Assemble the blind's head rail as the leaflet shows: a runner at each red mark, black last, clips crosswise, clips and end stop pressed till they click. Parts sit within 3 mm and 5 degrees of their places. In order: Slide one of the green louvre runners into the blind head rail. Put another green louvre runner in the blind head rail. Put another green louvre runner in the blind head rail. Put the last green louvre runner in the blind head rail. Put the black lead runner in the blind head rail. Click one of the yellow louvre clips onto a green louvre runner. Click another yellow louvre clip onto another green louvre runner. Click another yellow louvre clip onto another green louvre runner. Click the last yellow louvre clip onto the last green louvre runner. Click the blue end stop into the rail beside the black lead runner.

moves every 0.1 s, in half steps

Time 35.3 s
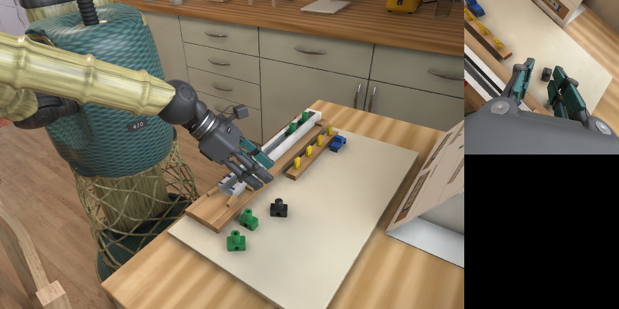C536 R506621393567574490484501401037e369519362

R456502408500512500500
R455506406499512503500
R461508412499510503500
R468508429498508501500
R479516457
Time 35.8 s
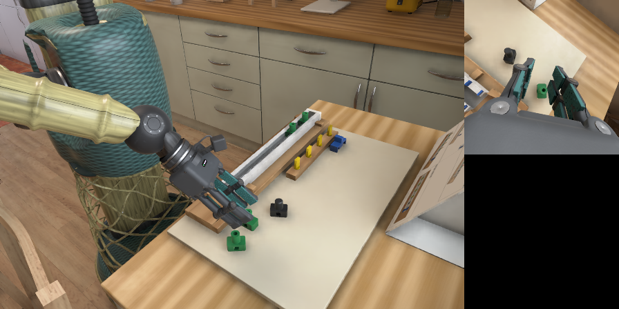C536 R494622370565574484474501403037e352523359

R491522482
R500514496500502500500
hold
hold
hold
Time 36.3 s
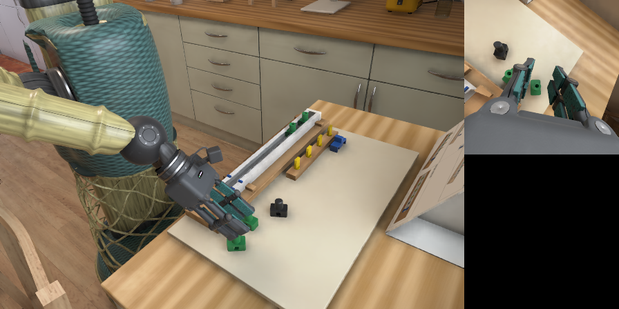C536 R493625367565574483473501404037e351525358

R501508502
R501514502
R500518500
R500520500
R501520502
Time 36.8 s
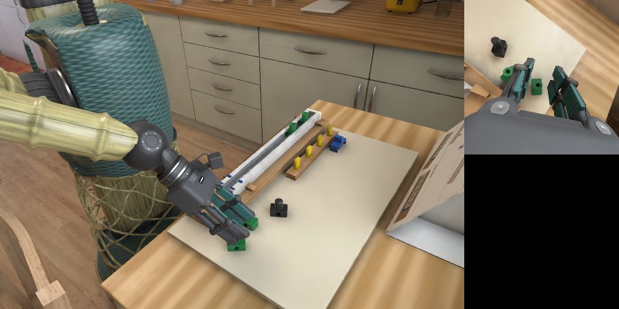C536 R493629367565574483473501404037e352528356

R501516502
R500508500
hold
hold
hold
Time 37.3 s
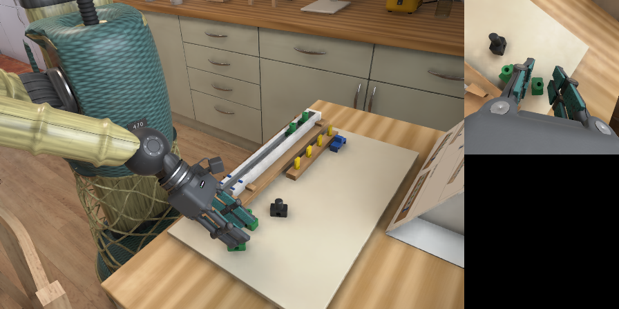C536 R493631367565574483473501404037e353530355

R500500500500500500476
hold
hold
hold
R501496502
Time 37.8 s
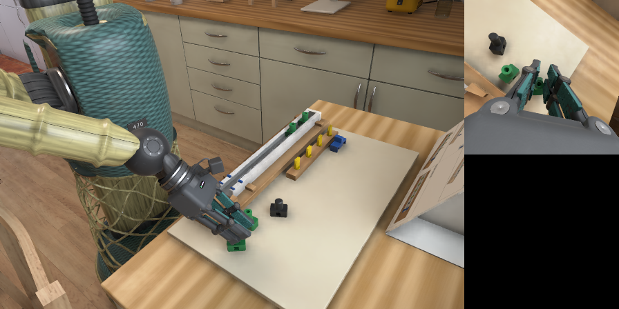C536 R493631367565574483473501404017e353530354

R501486502500502500495
R498474505500504500500
R493462519498514501500
R488458535499524503500
R484468545501532502500
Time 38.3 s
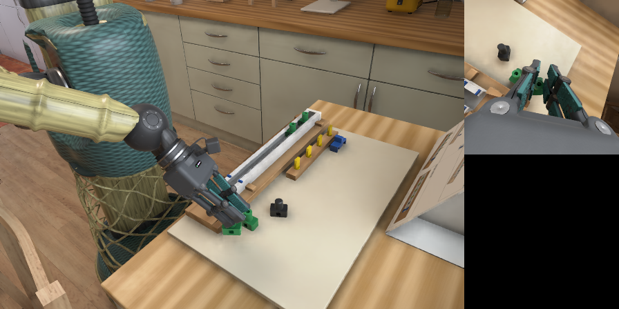C536 R491623372562574474460501408017e352524358

R482480551500536500500
R480486551500538500500
R480488551498538501500
R481488553498538501500
R481490553500538500500
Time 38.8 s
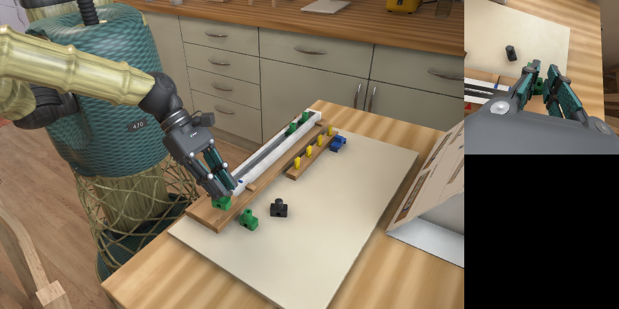C536 R485619386549574454431501428017e364515365

R481504549501534502500
R484520541499530503500
R492530526501520502500
R497528512500508500500
R497516504500502500500
